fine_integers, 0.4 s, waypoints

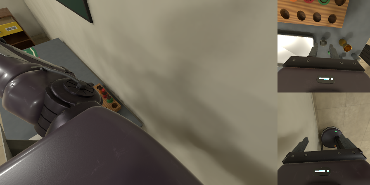R 154 -466 252, 0 0 -100, -100 0 0, 110. L 91 548 155, 0 0 -100, 1 -100 0, 38. Base. Head 48 54. Camera 100 55 803, 40 43 -81, 74 -67 0
15431,-46587,25168,22171,-22218,9,11000,9053,54845,15517,31369,100,2,3762,0,0,0,8304,9402

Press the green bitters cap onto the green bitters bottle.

15402,-46624,25151,22163,-22211,1,11000,1471,51334,14514,31367,100,4,4062,-4,-2,0,8304,9402
